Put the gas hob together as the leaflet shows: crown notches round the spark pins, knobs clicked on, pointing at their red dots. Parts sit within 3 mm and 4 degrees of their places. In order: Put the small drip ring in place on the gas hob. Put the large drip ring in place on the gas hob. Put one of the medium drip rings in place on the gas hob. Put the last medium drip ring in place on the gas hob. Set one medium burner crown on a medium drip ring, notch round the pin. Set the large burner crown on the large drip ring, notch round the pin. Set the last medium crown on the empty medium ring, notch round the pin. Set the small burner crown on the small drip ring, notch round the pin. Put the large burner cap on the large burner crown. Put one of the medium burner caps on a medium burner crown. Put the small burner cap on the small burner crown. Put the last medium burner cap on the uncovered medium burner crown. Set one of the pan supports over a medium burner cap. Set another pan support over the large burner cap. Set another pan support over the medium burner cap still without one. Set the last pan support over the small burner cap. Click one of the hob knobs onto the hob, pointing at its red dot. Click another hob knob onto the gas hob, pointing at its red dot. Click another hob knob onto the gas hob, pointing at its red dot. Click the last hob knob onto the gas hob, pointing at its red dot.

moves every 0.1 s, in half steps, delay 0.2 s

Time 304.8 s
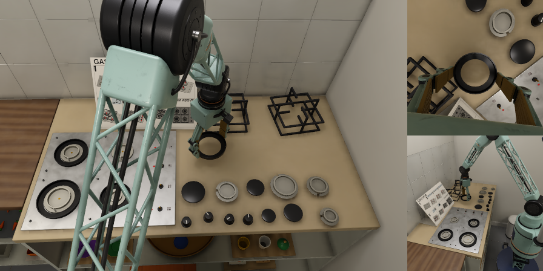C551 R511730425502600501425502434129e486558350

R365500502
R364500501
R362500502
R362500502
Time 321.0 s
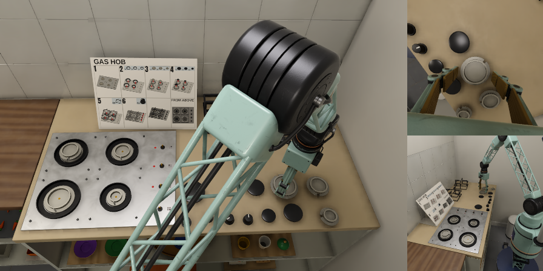C551 R586737389500600500555500583106e530565332

hold
R500500500
hold
hold
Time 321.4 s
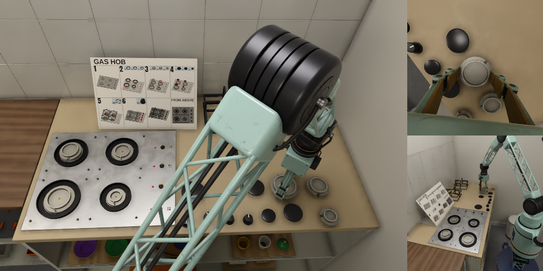C551 R586741388500600500555500583087e532567333

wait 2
R500486500
R494470501
R473450498500498500500
R446440496500494500500
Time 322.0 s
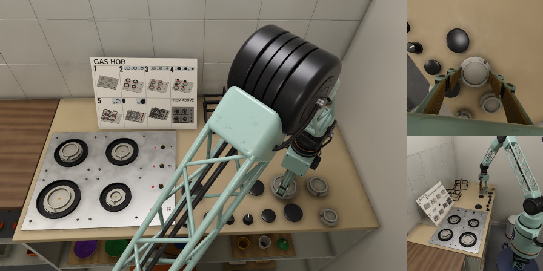C551 R586741388500600500555500583085e531567333

R409446494498486499500
R381462492499478502500
R366480492497466503500
R363488489497454503500
